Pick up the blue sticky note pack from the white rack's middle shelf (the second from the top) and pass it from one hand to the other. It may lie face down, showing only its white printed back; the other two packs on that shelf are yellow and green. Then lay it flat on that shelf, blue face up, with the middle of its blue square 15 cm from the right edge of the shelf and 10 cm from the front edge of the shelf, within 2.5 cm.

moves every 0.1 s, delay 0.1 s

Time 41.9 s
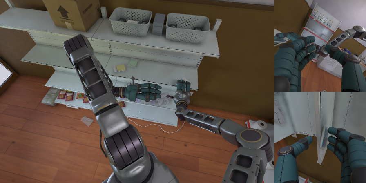C556 R597759438523535591508406534057t500456732i537540735m500541735r463541735e618652288 L534711389599489487483448416036t500533731i537470734m500469734r463470734e429611387

R500502501498500501500
R499503498498500501500
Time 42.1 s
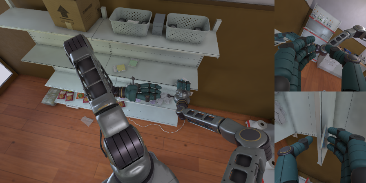C556 R598760439522537590509407535056t500457732i537540735m500541735r463540734e617652288 L534711389599489487483448416036t500533731i537470734m500469734r463470734e429610387

R500501497
R500501498
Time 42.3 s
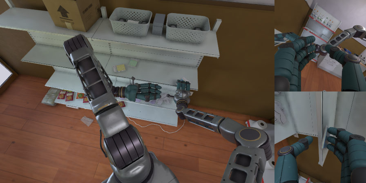C556 R598761439522538590509407537055t500457732i537540735m500541735r463541734e617651289 L534711389599489487483448416036t500533731i537470734m500469734r463470734e429610387

R500501498
hold
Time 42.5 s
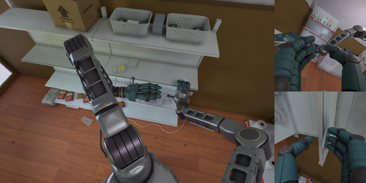C556 R598761439522538590509407537056t500457732i537541735m500541735r463541734e616652289 L534711389599489487483448416036t500533731i537470734m500469734r463470734e429611387

Rr500498500
Rm500498499
R500500499i500498499r500497500
R500500503499500500500m500497499
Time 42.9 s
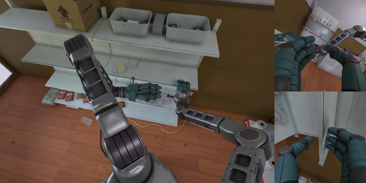C556 R598761439522538590509407536056t500457732i537541735m500542735r463542735e616652289 L534711390599489487483448416036t500533731i537470734m500469734r463470734e429611387

R500499509r500497500
R501500518r500497500
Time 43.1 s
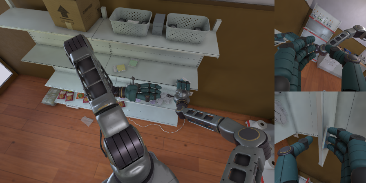C556 R598761440522538590509407537056t500457732i537541734m500541734r463541735e616652289 L534711390599489487483448416036t500533731i537470734m500469734r463470734e429611388

R502500526i500498500
R502500529m500497500
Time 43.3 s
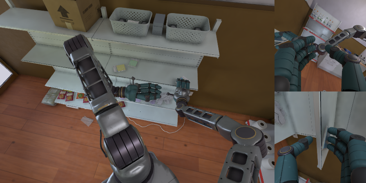C556 R598761445522538590509407537056t500457732i537541734m500541734r463541735e614652291 L534711390599489487483448416036t500533731i537470734m500469734r463470734e429611388

R501500528r500497500e479513515
R500500521
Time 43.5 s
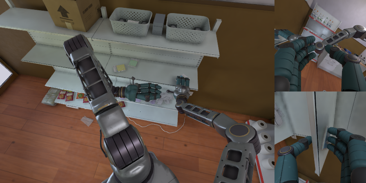C556 R599761452522538590509407537056t500457732i537541734m500541735r463541735e610654294 L534711390599490487483448416036t500533731i537470734m500469734r463470734e429611387

R500500512
R499500505r500496499
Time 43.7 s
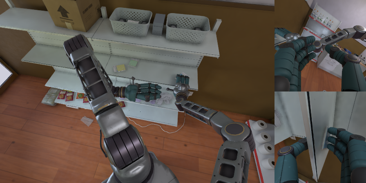C556 R599761456523538590509407537056t500457732i537541734m500541735r463541735e607656296 L534711390599490487483448416036t500533731i537470734m500469734r463470734e429611387

hold
Rm500497499
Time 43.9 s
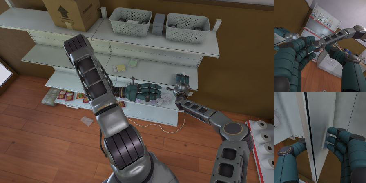C556 R599761457522538590509407537055t500457732i537540734m500540735r463540735e606656297 L534711390599489487483448416036t500533731i537470734m500469734r463470734e429611387

Ri500498500
R499500499t500497500i500501500m500500499r500500499
R499497499t500492500i500508500m500507500r500507499
R499493500t500486500i500516500m500515500r500515499
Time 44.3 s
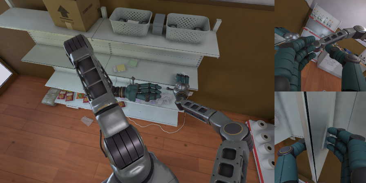C556 R599761457522538590509407537057t500455732i537541734m500541734r463541734e606656297 L534711390599489487483448416036t500533731i537470734m500469734r463470734e429611387

R500491500t500483500i500521500m500520500r500520500
R500492499t500482500i500519500m500519500r500519500
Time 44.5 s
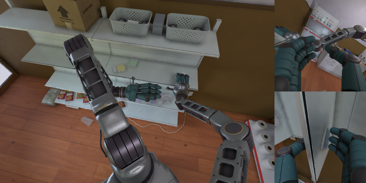C556 R599760457522538590509408537075t500447732i537551734m500550734r463551734e606655297 L534711389599489487483448416036t500533731i537470734m500469734r463470734e429611387

R499495495t500485500i500513500m500514500r500514501
R498497490
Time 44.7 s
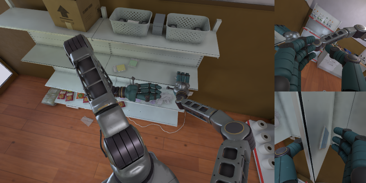C556 R599759457522538590509408537098t500437732i537564735m500563734r463563734e606654297 L534711389599489487483448416036t500533731i537470734m500469734r463470734e429611387

R497498481
R495497474r500501500
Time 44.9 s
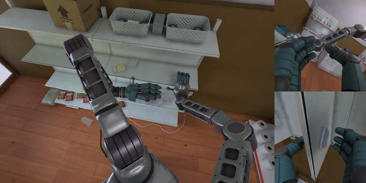C556 R599759454522539590509408537108t500431732i537567735m500567734r463567735e607653296 L534711389599489487483448416036t500533731i537470734m500469734r463470734e429611387

R493497465
R491498458e519495485
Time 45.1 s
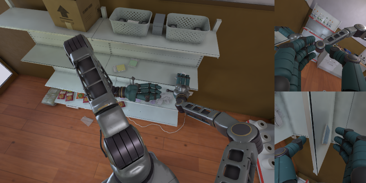C556 R597759448522538590509408537109t500430732i537567734m500568734r463568735e610651294 L534711389599489487483448416036t500533731i537470734m500469734r463470734e429611387

R491497453e522495481
R492496452
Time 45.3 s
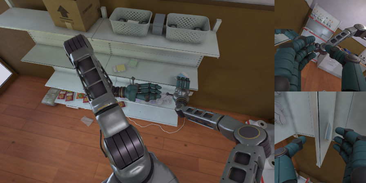C556 R596759441522538590509408537109t500430732i537568734m500568734r463568735e615649290 L534711389599489486483448416036t500533731i537470734m500469734r463470734e429611387

R496491454
R499487457
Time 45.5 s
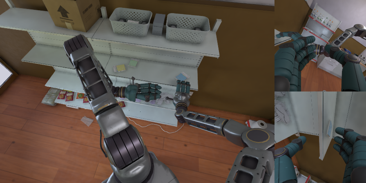C556 R594758428522539590509408537109t500430732i537568734m500568734r463568735e620647286 L534711389598489486483448416036t500533731i537470734m500469734r463470734e429611387

R503485464
R504485473
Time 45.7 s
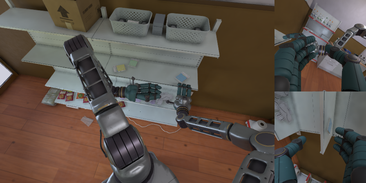C556 R594755419522538590509408537109t500430732i537568734m500568734r463568735e624643282 L534711390598489486483448416036t500533731i537470734m500469734r463470734e429611388

R503488483
R502492490e505498495
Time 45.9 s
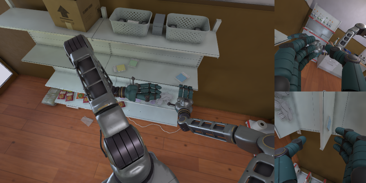C556 R595752414522538590509408537109t500430732i537568734m500568734r463568735e627640278 L534711390598489486483448416036t500533731i537470734m500469734r463470734e429611388

R501496495
hold
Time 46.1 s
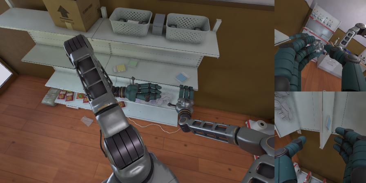C556 R595751413522539589509408538109t500430732i537568734m500568734r463568735e629638277 L534711390599489487483448416036t500533731i537470734m500469734r463470734e429611388

hold
hold
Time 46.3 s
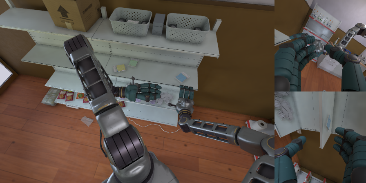C556 R595751413522539590509408537109t500430732i537568734m500568734r463568735e629639276 L534711390599489487483448416036t500533731i537470734m500469734r463470734e429611388

hold
hold
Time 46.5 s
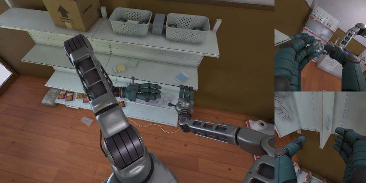C556 R595751413522539590509408537109t500430732i537568734m500568734r463568735e629639276 L534711390599489487483448416036t500533731i537470734m500469734r463470734e429611387

hold
hold
